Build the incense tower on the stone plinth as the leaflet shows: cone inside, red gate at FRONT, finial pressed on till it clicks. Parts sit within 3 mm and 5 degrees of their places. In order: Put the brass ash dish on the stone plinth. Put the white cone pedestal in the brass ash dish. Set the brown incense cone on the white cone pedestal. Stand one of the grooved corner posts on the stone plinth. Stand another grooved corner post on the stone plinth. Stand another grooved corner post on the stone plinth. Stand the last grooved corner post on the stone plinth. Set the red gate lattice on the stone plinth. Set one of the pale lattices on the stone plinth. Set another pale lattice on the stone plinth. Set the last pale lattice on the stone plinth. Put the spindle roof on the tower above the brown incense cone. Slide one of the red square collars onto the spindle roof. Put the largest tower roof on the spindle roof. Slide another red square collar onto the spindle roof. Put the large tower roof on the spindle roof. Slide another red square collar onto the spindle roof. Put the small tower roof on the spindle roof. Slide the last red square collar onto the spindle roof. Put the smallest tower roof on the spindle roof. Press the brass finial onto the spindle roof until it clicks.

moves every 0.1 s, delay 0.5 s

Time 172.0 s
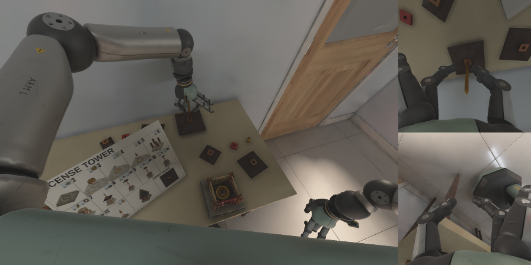C555 R607682268499600499462499407030t500475645i523601631m500523646r477600631e643556229 L487635378505600501400505500027t500523645i523398629m500478646r477397629e434537326

Le502504500
hold
hold
hold
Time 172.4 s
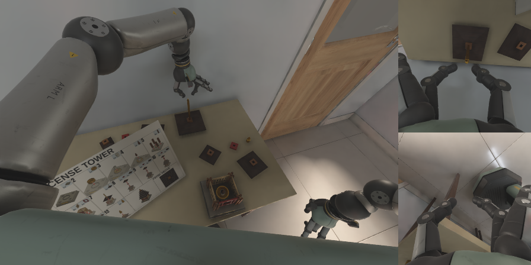C555 R606682268499600499462499407030t500475645i523601631m500523646r477600631e642556229 L485629392507600501403507476027t500523645i523398629m500478646r477397629e448539325

hold
L498500498
L498500497
hold
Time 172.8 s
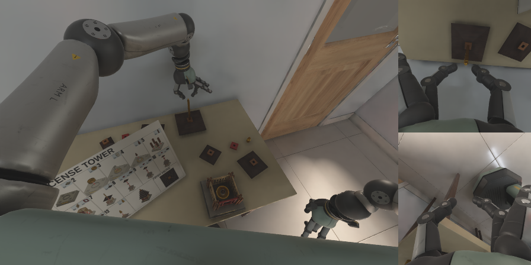C555 R607681268499600499462499407030t500475645i523601631m500523646r477600631e643556229 L485631392506600502403507475027t500523645i523398629m500478646r477397629e448540326

hold
hold
L499512498t500496500m500503500
L498525498t500495500m500504500
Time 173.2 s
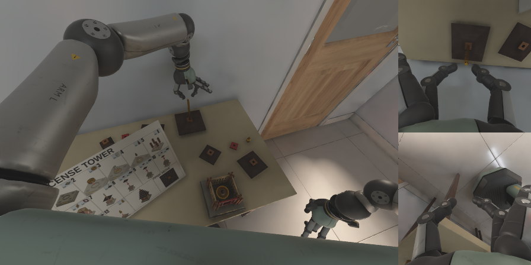C555 R607681268499600499462499407030t500475645i523601631m500523646r477600631e642556229 L485631392506600502403507475027t500523645i523398629m500478646r477397629e448540326

L498532498t500495500m500504500
L498531499t500495500m500504500
L499528499t500495500m500504500
L499523498t500495500m500504500
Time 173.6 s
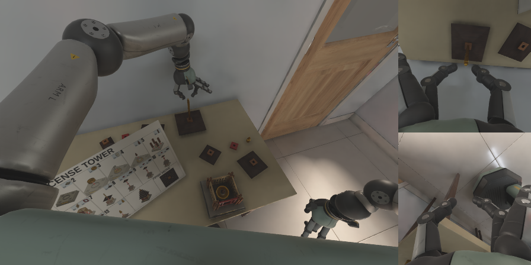C555 R607681268499600499462499407030t500475645i523601631m500523646r477600631e642556229 L485632392506600502403507475027t500523645i523397629m500478646r477397629e447540326

L499513498t500495500m500504500
Lt500495500m500504500
Lt500499500m500504500
Lm500504500
